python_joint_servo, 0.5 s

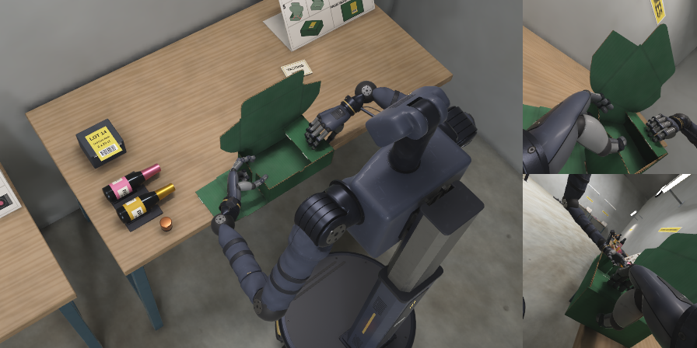R joints 13 43 -30 106 102 -62 -70, 400 -107 857, 1 46 -89, 2 89 46, 59, tips 15 10 125, 21 83 125, 4 85 125, -12 84 121, -27 86 109. L joints -8 28 -10 94 125 -46 -23, 438 126 864, -5 -99 -10, -99 6 -14, 59, tips 22 -11 124, 24 -86 125, 8 -86 125, -10 -41 65, -21 -39 59. Torso joints 714. Base. Camera -336 769 2502, 39 -34 -86, -60 -80 4
right.servo_j([0.229, 0.754, -0.521, 1.846, 1.781, -1.083, -1.227])
right.gripper.move(0.059)
right.move_thumb(0.015, 0.010, 0.125)
right.move_index(0.021, 0.083, 0.125)
right.move_middle(0.004, 0.085, 0.125)
right.move_ring(-0.012, 0.084, 0.121)
right.move_little(-0.027, 0.086, 0.109)
left.servo_j([-0.144, 0.494, -0.180, 1.646, 2.188, -0.796, -0.398])
left.gripper.move(0.059)
left.move_thumb(0.022, -0.011, 0.124)
left.move_index(0.024, -0.086, 0.125)
left.move_middle(0.008, -0.086, 0.125)
left.move_ring(-0.010, -0.041, 0.065)
left.move_little(-0.021, -0.039, 0.059)
torso.move(0.714)
base.move(0.000, 0.000, 0.000)

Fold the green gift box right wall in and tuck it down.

right.servo_j([0.306, 0.761, -0.603, 1.886, 1.624, -1.096, -1.067])
right.gripper.move(0.047)
right.move_thumb(0.015, 0.020, 0.125)
right.move_middle(0.004, 0.084, 0.126)
right.move_ring(-0.012, 0.075, 0.122)
right.move_little(-0.027, 0.072, 0.109)
left.servo_j([-0.141, 0.490, -0.181, 1.631, 2.188, -0.802, -0.405])
left.gripper.move(0.062)
left.move_thumb(0.015, -0.009, 0.125)
left.move_middle(0.006, -0.086, 0.125)
